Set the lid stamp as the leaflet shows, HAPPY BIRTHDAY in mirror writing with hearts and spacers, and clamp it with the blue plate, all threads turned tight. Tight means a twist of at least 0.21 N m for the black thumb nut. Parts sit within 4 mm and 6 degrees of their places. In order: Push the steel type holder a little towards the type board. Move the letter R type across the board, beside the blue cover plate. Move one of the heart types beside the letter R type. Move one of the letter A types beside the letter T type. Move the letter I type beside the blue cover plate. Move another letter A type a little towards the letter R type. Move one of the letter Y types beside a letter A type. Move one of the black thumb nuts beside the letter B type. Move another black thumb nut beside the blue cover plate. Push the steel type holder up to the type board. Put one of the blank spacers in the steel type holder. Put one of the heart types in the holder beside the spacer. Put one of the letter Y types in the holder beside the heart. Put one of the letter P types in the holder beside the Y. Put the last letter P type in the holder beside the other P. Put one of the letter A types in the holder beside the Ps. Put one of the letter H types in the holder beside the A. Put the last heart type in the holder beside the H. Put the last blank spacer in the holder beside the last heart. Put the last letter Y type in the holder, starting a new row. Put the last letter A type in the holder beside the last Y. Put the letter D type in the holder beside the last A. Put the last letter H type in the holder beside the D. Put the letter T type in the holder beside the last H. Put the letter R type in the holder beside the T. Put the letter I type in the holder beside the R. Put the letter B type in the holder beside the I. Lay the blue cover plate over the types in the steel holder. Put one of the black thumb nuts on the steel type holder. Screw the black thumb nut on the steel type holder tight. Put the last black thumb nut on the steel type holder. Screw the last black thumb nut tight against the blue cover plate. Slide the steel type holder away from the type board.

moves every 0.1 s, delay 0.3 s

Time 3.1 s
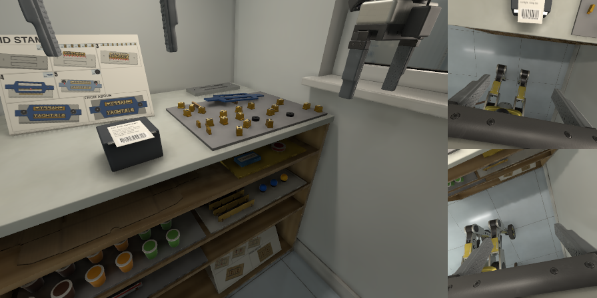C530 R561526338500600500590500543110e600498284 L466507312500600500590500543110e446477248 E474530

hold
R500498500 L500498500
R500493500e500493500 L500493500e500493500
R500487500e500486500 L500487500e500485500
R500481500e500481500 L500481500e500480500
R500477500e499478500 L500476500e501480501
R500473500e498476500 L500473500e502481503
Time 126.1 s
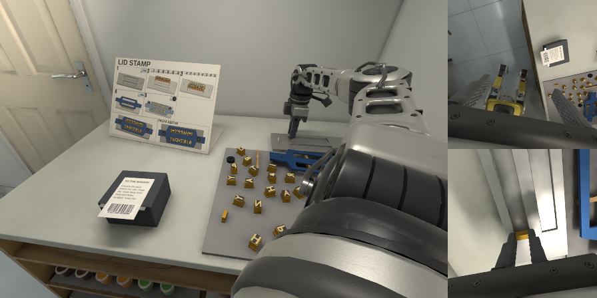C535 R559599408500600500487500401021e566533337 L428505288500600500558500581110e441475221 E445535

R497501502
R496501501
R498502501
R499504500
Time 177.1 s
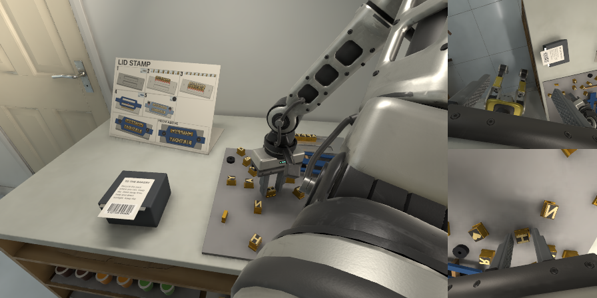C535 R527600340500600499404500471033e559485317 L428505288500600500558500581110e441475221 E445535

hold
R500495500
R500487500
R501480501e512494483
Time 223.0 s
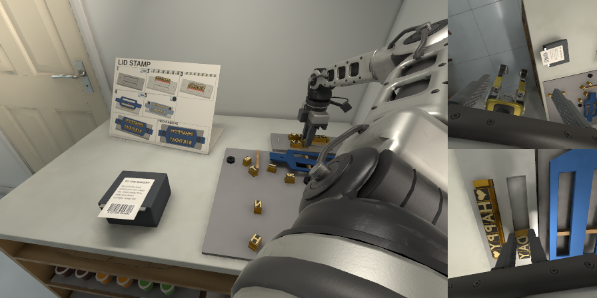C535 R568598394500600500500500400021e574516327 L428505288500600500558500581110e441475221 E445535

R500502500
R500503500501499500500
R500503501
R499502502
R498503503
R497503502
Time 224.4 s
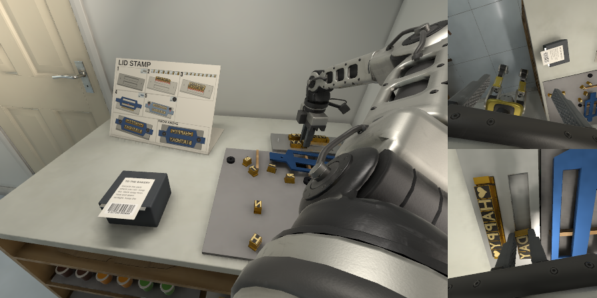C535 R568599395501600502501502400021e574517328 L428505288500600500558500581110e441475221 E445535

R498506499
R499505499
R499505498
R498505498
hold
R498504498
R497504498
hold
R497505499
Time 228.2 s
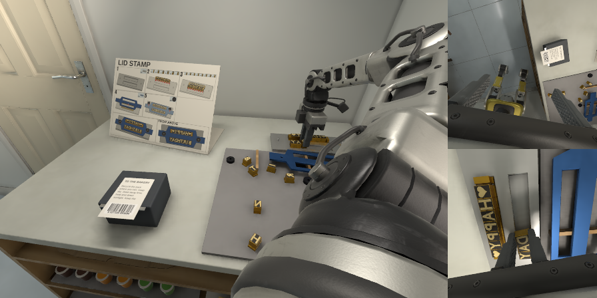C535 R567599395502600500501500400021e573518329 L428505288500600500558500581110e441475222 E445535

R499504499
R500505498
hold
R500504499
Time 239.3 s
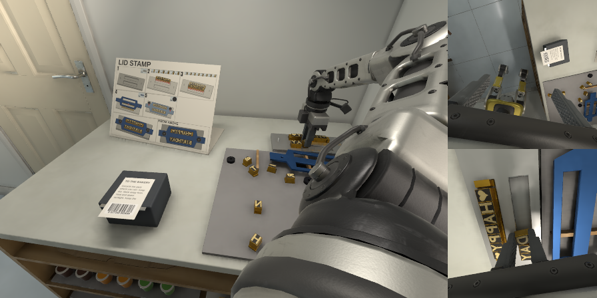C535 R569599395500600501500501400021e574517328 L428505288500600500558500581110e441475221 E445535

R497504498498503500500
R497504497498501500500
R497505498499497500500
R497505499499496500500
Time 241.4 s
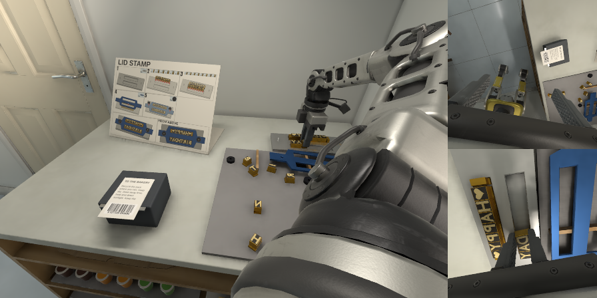C535 R567599394500600500494500400021e573517328 L428505288500600500558500581110e441475221 E445535

R500500500
hold
hold
R503500499500499500500
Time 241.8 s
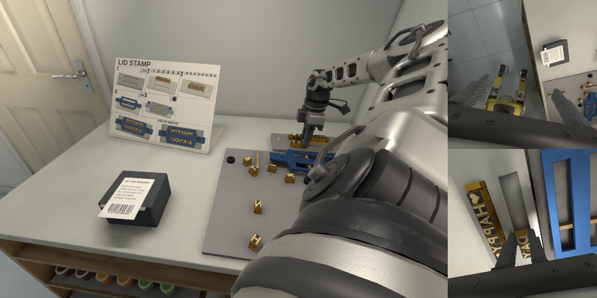C535 R567599395500600500486500401021e573517328 L428505288500600500558500581110e441475221 E445535

R504500498
R503499499500499500500
hold
R500498500
R500498500
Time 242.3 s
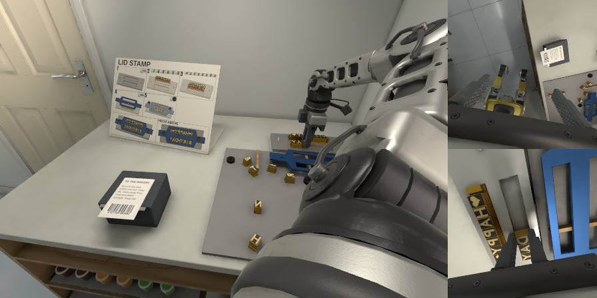C535 R568599394500600500487500401021e573516328 L428505288500600500558500581110e441475221 E445535

R500498500
hold
R500499500
hold
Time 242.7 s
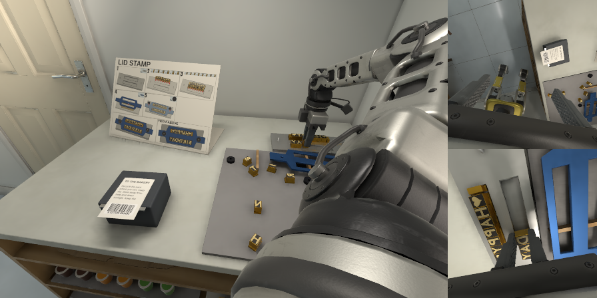C535 R569599394500600500487500401021e573516328 L428505288500600500558500581110e441475221 E445535

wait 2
R500501500
R500502499
R499503499
R499503500
R498503502
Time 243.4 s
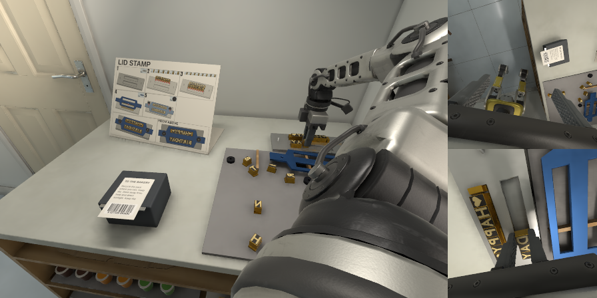C535 R569598394500600500487500401021e573516328 L428505288500600500558500581110e441475221 E445535

R498502503
R497500502
R496500501
R497502500
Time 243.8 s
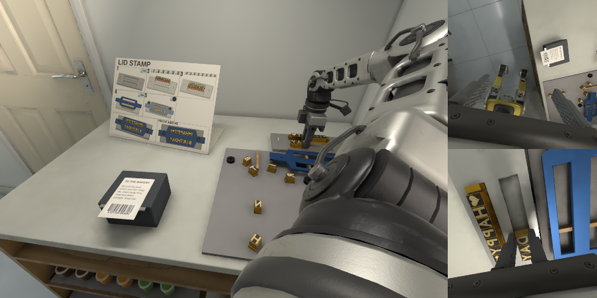C535 R568600394500600499487499401021e573517328 L428505288500600500558500581110e441475221 E445535

R499504500
hold
hold
hold
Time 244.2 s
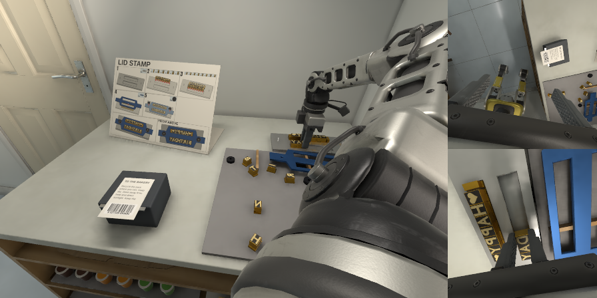C535 R567601394500600500487500401021e573517328 L428505288500600500558500581110e441475221 E445535

R499502500500500500512
hold
hold
hold
R501496500
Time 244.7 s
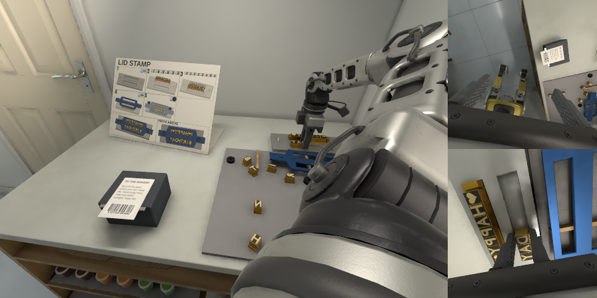C535 R567601394500600500487500401025e573517329 L428505288500600500558500581110e441475221 E445535

R501490500
R498485497500497500500
R495484492499493499500
R489486483498486498500
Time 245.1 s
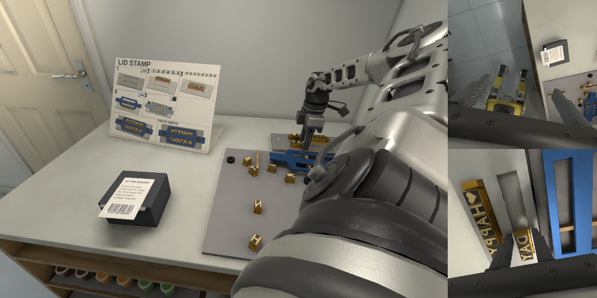C535 R567600394500600500487500401033e573517328 L428505288500600500558500581110e441475221 E445535

R482489470496475497500
R476493460494466496500
R472497453493461496500
R470499451491459496500
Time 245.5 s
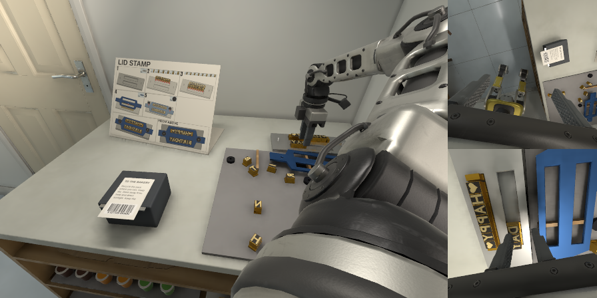C535 R564594389502600498503498400033e574512325 L428505288500600500558500581110e441475221 E445535

R469500450490459497500
R469500450489459498500
R470500450488459499500
R470499450486459500500
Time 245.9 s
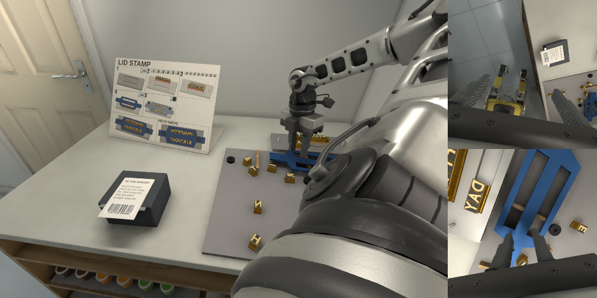C535 R553593372510599492551488415033e575503319 L428505288500600500558500581110e441475221 E445535

R469500450485459501500
R469500450484460501500
R469500450484461502500
R469500450483462503500
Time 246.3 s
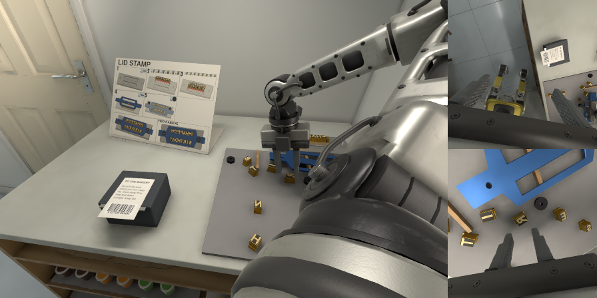C535 R538592347521596483592474471033e574501318 L428505288500600500558500581110e441475221 E445535

R470501450481462504500
R471503453481464504500
R474505457483468504500
R478505464485474504500
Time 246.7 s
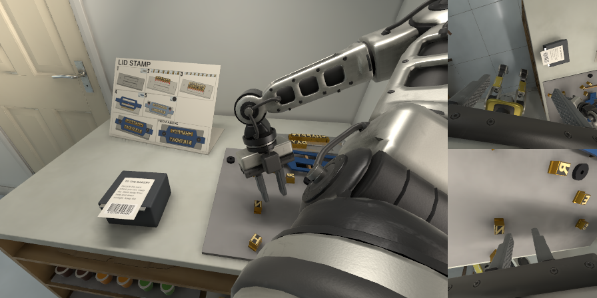C535 R525592326531592476592478534033e572508325 L428505288500600500558500581110e441475221 E445535

R484504474489481503500
R490503485493489502500
R495501493497495501500
hold
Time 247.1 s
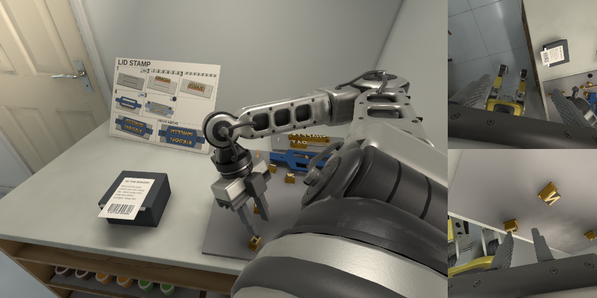C535 R515594310537588470570494571033e566536337 L428505288500600500558500581110e441475221 E445535

hold
hold
R500505500
R501511500
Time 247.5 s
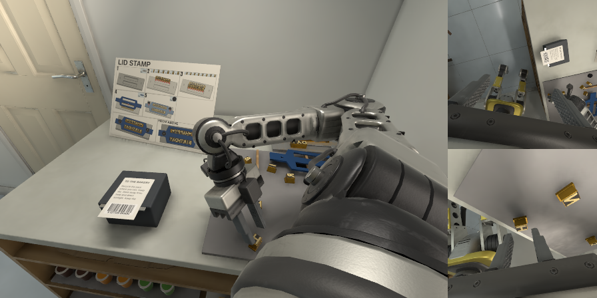C535 R513594306539587469562500579033e561548338 L428505288500600500558500581110e441475221 E445535

R501514500
R500513500
R499509500
R500504500500501500479
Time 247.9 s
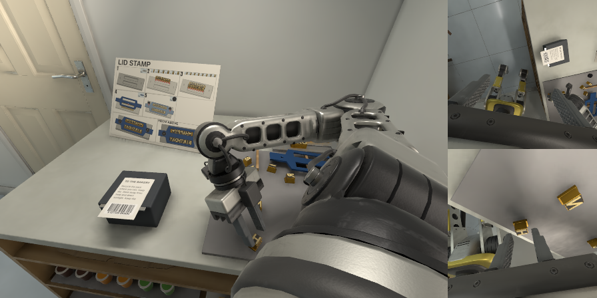C535 R513597306539587469562500578033e562548338 L428505288500600500558500581110e441475221 E445535

hold
R500500500500500500500
hold
R500499500
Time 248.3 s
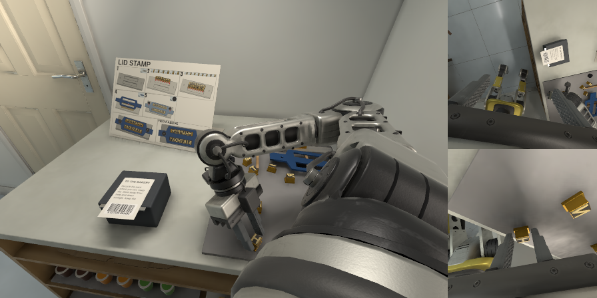C535 R513601306539587469563500578021e562549337 L428505288500600500558500581110e441475221 E445535

R500492500
R500483500
R501478501500501500500
R503478503500503500500
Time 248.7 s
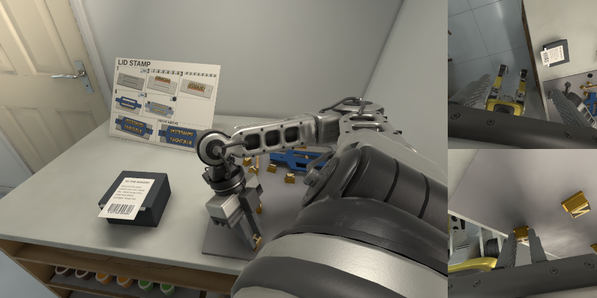C535 R513600306539587469563500578021e562549337 L428505288500600500558500581110e441475221 E445535

R508483510500510499500
R514488518499518499500e523425484
R520494528499526500500e524418472
R526497537501534501500e521430463
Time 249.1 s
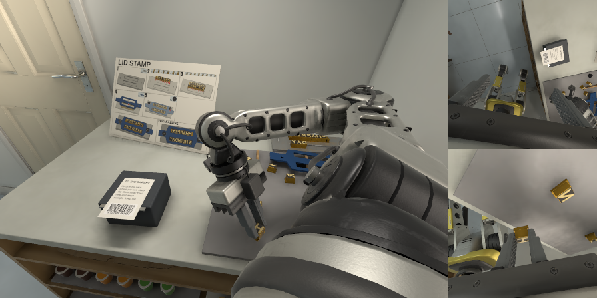C535 R514591307538587467565500576021e563544338 L428505288500600500558500581110e441475221 E445535

R531499544501539500500
R533500548501542500500
R534500550501544499500
R535500551500544499500
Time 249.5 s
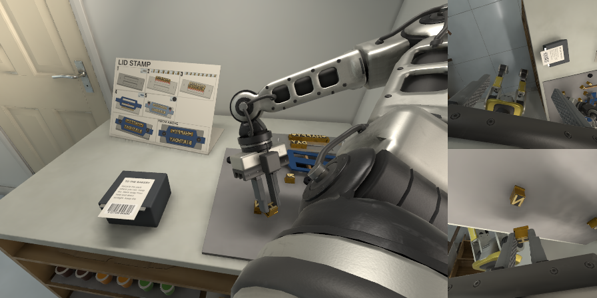C535 R523589320520586454591500541021e573513327 L428505288500600500558500581110e441475221 E445535

R535500552500544500500
R534500553501544500500
R535500554500545499500
R535501554500545499500
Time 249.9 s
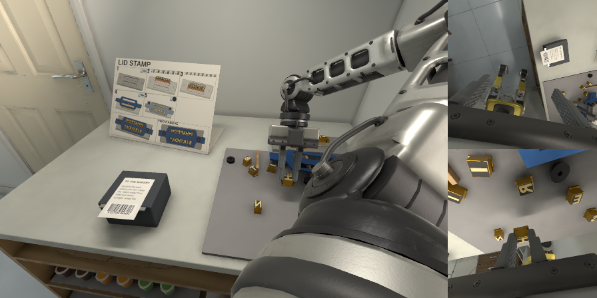C535 R538589342488586451597500476021e577503317 L428505288500600500558500581110e441475221 E445535

R535501555500544499500
R536500556500544500500
R536501554500543500500
R534503551500541500500
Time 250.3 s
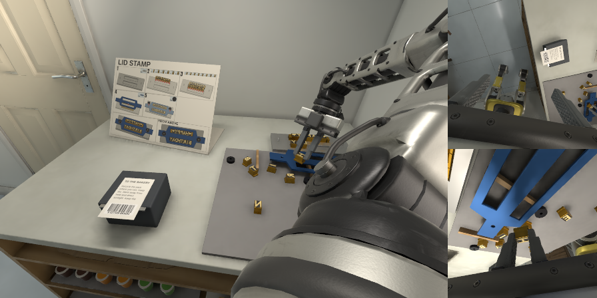C535 R553589365460587470561500421021e579507318 L428505288500600500558500581110e441475221 E445535

R527505542500534500500
R518507529500523499500
R509511516500512499500
R503515506500505500500
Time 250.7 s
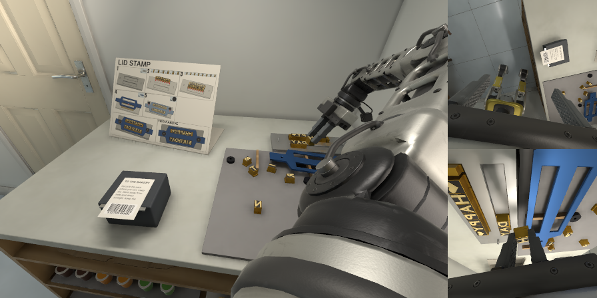C535 R569589388450586498504500400021e578515323 L428505288500600500558500581110e441475221 E445535

R500515501
R499512500
R499508500
hold
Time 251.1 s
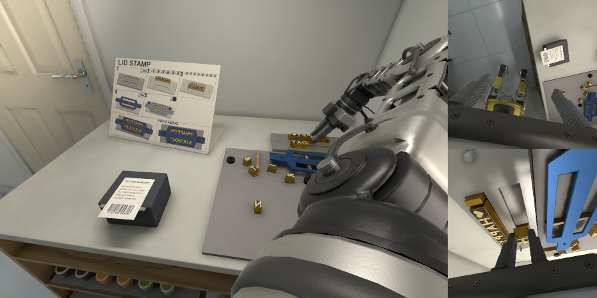C535 R573594394451587507487500401021e577521326 L428505288500600500558500581110e441475221 E445535

hold
hold
R500501499
R500502498500499500500
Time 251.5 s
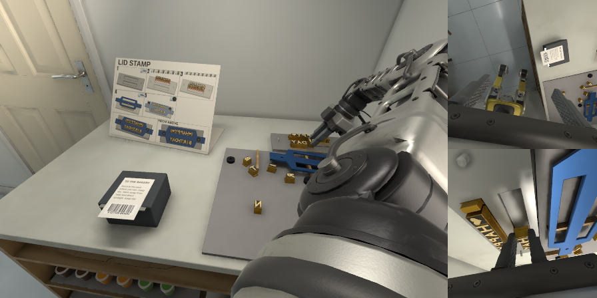C535 R573597394450587507487500401021e576523327 L428505288500600500558500581110e441475221 E445535

R500503499
R499503500
R498503502
R497502503
R496501502
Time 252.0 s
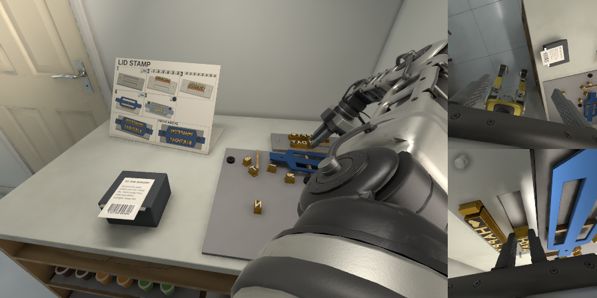C535 R573598393450587506488500401021e576523327 L428505288500600500558500581110e441475221 E445535

R496500500
R498502500
R499504499
hold
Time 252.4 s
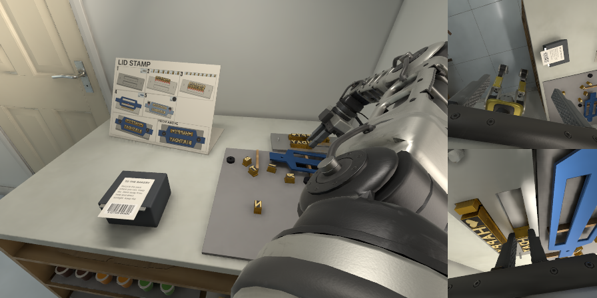C535 R571599394450587506488500401021e576524328 L428505288500600500558500581110e441475221 E445535

hold
R499501500499500500512
hold
hold
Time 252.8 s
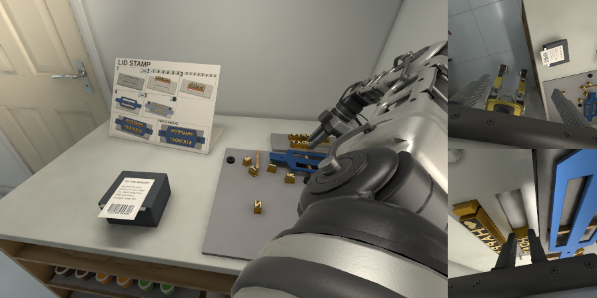C535 R571600394451587507488501401021e576524327 L428505288500600500558500581110e441475221 E445535

R501500500
R501499500
R501494500
R500487499
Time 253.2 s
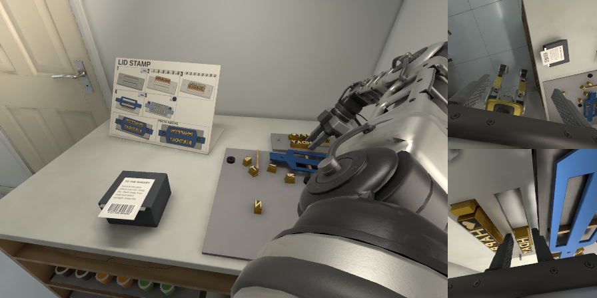C535 R571600393451587506488500401033e576524328 L428505288500600500558500581110e441475221 E445535

R496483497501498499500
R489483494502496497500
R478487487503493493500
R467491479504489490500
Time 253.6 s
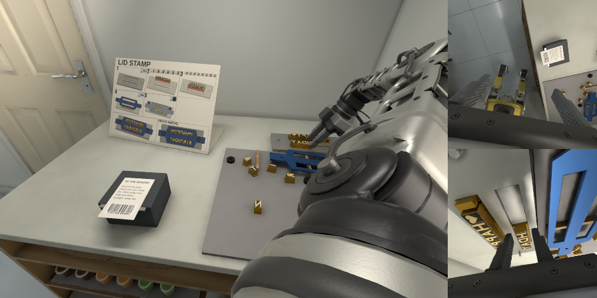C535 R571598393451587506488500401033e576523327 L428505288500600500558500581110e441475221 E445535

R458496474505486488500
R454499472505484487500e487463490
R453501471503483486500
R453502470502483486500
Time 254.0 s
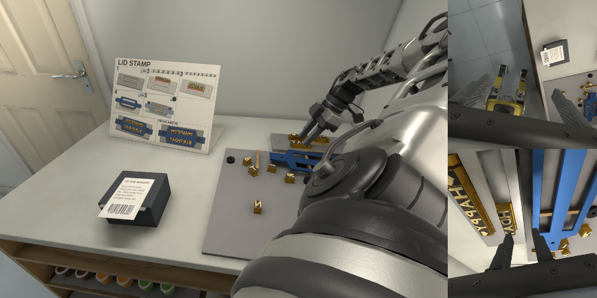C535 R560592387461592505501506400033e578510321 L428505288500600500558500581110e441475221 E445535

R453503470502483487500
R454504471501483487500
R457507473500484488500
R461509476500485489500e460486512
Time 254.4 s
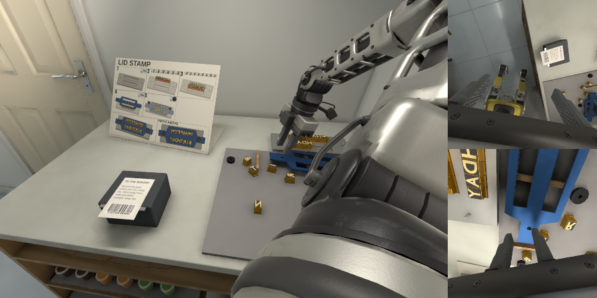C535 R540592374480598503528508404033e570495318 L428505288500600500558500581110e441475221 E445535

R471507481499489493500e467491510
R482505488499493496500e479496506
R492502495e491499503
Re498500501
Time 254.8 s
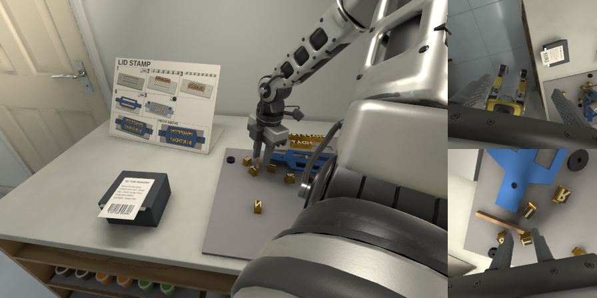C535 R522595363498600501550502413033e554487323 L428505288500600500558500581110e441475221 E445535

R500499500500500500500
hold
R500501500
R500505501
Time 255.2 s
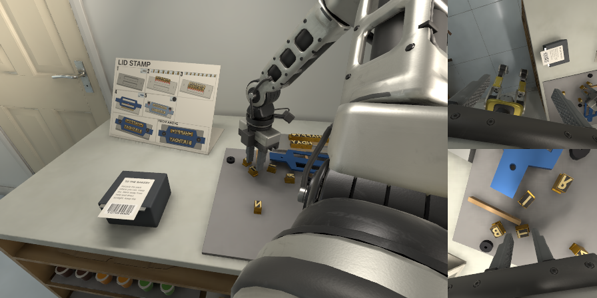C535 R519596361500600500553500415033e548486324 L428505288500600500558500581110e441475221 E445535

R500509501
R500512500
R500512500
R500508500
